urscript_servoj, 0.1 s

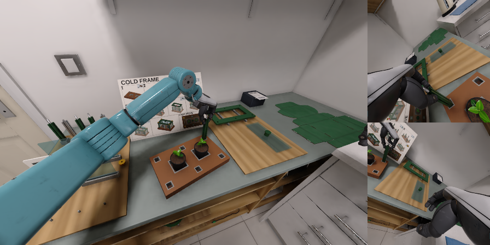R joints 130 95 -84 121 91 -85 23, 425 -428 1051, 0 0 -100, 100 6 0, 46, tips 15 16 124, 24 77 125, 6 77 125. L joints 89 4 -54 64 63 -75 -2, 637 -46 955, 1 -4 -100, -61 79 -3, 4, tips 16 -33 124, 16 -58 126, 6 -45 62. Torso joints 205. Base. Head 6 37. Camera 199 9 1271, 79 8 -61, 10 -99 0
servoj([2.2610, 1.6619, -1.4686, 2.1081, 1.5796, -1.4795, 0.3933]) # right
rq_move(133) # right
set_thumb([0.015, 0.016, 0.124]) # right
set_index([0.024, 0.077, 0.125]) # right
set_middle([0.006, 0.077, 0.125]) # right
servoj([1.5572, 0.0631, -0.9419, 1.1230, 1.0961, -1.3069, -0.0366]) # left
rq_move(246) # left
set_thumb([0.016, -0.033, 0.124]) # left
set_index([0.016, -0.058, 0.126]) # left
set_middle([0.006, -0.045, 0.062]) # left
set_torso([0.205])
set_base([0.000, 0.000, 0.0000])
set_head([0.1006, 0.6502])

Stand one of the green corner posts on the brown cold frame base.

set_middle([0.006, 0.078, 0.125]) # right
servoj([1.5453, 0.0649, -0.9458, 1.1264, 1.0900, -1.2981, -0.0377]) # left
rq_move(255) # left
set_thumb([0.018, -0.048, 0.119]) # left
set_index([0.018, -0.042, 0.120]) # left
set_head([0.1028, 0.6504])
